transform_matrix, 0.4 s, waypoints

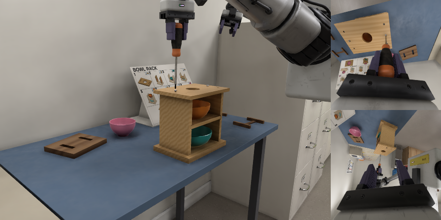R 451 -285 436, -11 67 -74, -90 -38 -21, 50. L 404 208 395, 0 0 -100, 45 89 0, 29. Base. Camera -71 915 368, 57 -79 -24, -81 -59 1
right matrix: 0.419 -0.902 -0.107 0.451 -0.643 -0.378 0.666 -0.285 -0.641 -0.210 -0.738 0.436; gripper: 0.050
left matrix: -0.893 0.450 -0.001 0.404 0.450 0.893 0.003 0.208 0.002 0.002 -1.000 0.395; gripper: 0.029
base: 0.000 0.000 0.000

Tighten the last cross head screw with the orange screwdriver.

right matrix: 0.421 -0.901 -0.107 0.451 -0.642 -0.379 0.667 -0.285 -0.641 -0.212 -0.738 0.436
left matrix: -0.906 -0.423 0.004 0.403 -0.423 0.906 -0.002 0.209 -0.003 -0.003 -1.000 0.395; gripper: 0.000
